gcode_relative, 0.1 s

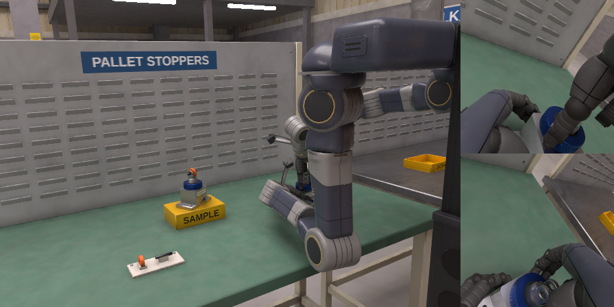R 473 -58 75, 0 0 -100, 53 -85 0, 52, tips 16 12 125, 24 78 125, 6 79 125, -10 43 56, -22 42 51. L 473 -38 37, 0 -91 -42, -100 0 0, 58, tips 15 -10 124, 24 -83 125, 6 -84 126, -10 -43 56, -22 -42 51. Base. Camera -445 729 455, 86 -47 -22, -48 -87 -4

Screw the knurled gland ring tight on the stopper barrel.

T1 G91 G1 X0.0 Y0.0 Z0.0 A0.0 B0.0 C0.0 S44.6
T1 M100 (thumb) -1.1 -16.9 2.0
T1 M100 (index) 1.9 7.2 1.1
T1 M100 (middle) -0.9 8.1 2.0
T2 G91 G1 X0.0 Y0.0 Z0.0 A0.0 B0.0 C0.0 S43.2
